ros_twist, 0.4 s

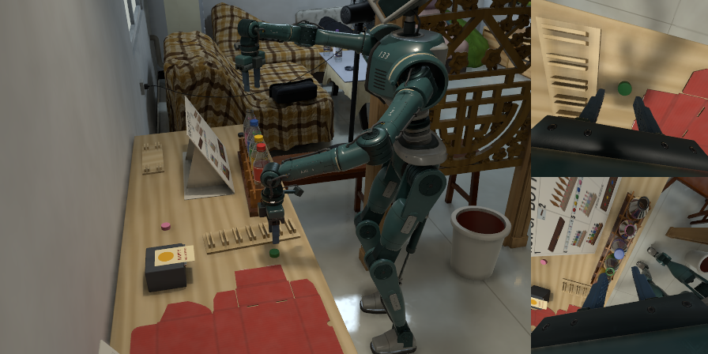R 567 -77 381, 0 0 -100, -70 -72 1, 42. L 512 425 71, 1 -1 -100, -16 99 -1, 51. Base. Camera 522 1696 971, 1 -88 -48, -100 2 -4

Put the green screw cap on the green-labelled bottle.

right_twist: {linear: {x: 0.000, y: 0.000, z: 0.000}, angular: {x: 0.00, y: 0.00, z: 0.00}}
right_gripper: {position: 0.042}
left_twist: {linear: {x: 0.009, y: 0.014, z: -0.042}, angular: {x: 0.00, y: 0.00, z: 0.00}}
left_gripper: {position: 0.051}
cmd_vel: {linear: {x: 0.000, y: 0.000}, angular: {z: 0.000}}
